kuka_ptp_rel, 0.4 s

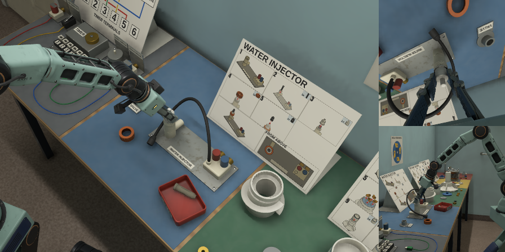R joints 36 26 4 106 -4 19 4, 540 -321 123, 40 -25 -88, 54 84 1, 29. Torso joints 279. Base. Camera -175 -672 1149, 55 21 -81, 37 -93 0

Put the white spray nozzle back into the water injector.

PTP_REL {A1 -0.09, A2 -0.10, A3 -0.14, A4 0.25, A5 -0.06, A6 -0.42, A7 0.08}
GRIP(47.6)
